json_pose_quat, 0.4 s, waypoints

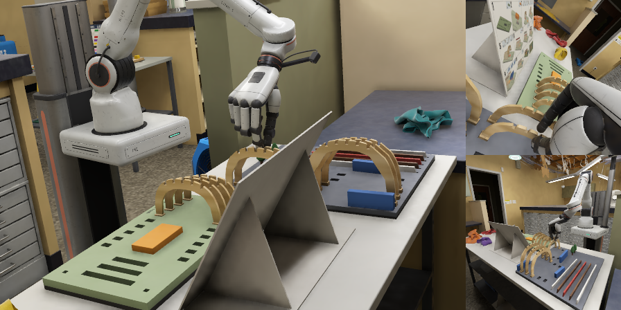R 599 29 138, 1 -6 -100, 8 -100 6, 0, tips 22 51 176, 23 82 178, 9 62 105, -14 57 94, -30 55 84. Base. Camera 1502 -1082 575, -64 70 -31, 76 65 -10
{"arm": {"position": [0.599, 0.029, 0.138], "rotation": [0.029, 0.999, 0.039, 0.003], "gripper": 0.000, "thumb": [0.022, 0.051, 0.176], "index": [0.023, 0.082, 0.178], "middle": [0.009, 0.062, 0.105], "ring": [-0.014, 0.057, 0.094], "little": [-0.030, 0.055, 0.084]}, "base": [0.000, 0.000, 0.000]}

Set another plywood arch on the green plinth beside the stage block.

{"arm": {"position": [0.598, 0.029, 0.133], "rotation": [0.029, 0.999, 0.039, 0.004], "thumb": [0.021, 0.053, 0.177], "index": [0.023, 0.080, 0.178], "middle": [0.009, 0.063, 0.104], "ring": [-0.014, 0.057, 0.093], "little": [-0.030, 0.056, 0.084]}}
